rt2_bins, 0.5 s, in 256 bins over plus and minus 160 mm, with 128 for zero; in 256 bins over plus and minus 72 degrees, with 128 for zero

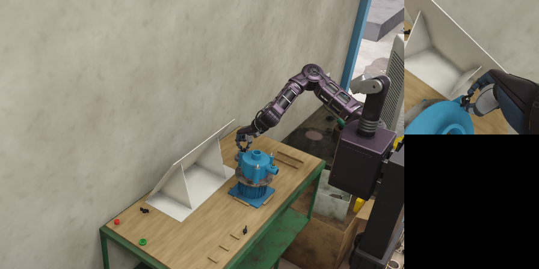R 490 60 219, 0 0 -100, 100 -2 0, 10, tips 7 23 104, 15 54 106, 6 38 53, -8 36 47, -19 35 43. Base. Camera -232 1379 1238, 48 -69 -54, -80 -60 5

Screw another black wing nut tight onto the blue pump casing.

0 86 105 156 117 128 128 195 130 126 128 127 131 127 128 127 134 128 127 134 128 127 130 128 128 128
